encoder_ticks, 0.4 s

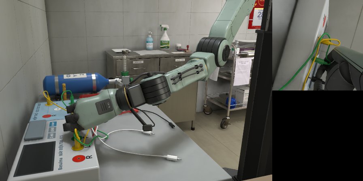R joints -39 42 43 -69 -50 6, 798 334 95, 59 -69 -42, 76 65 2, 0, tips 20 41 129, 25 66 133, 8 54 76, -14 51 68. Torso joints 631. Base. Camera 716 999 385, -15 -95 -29, -99 15 0
1600,2530,2538,1261,1481,2121,0,20,41,129,25,66,133,8,54,76,-14,51,68,631,0,0,2048

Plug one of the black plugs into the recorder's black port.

1602,2529,2518,1256,1490,2139,0,26,68,113,31,39,112,8,54,75,-14,52,67,631,0,0,2048
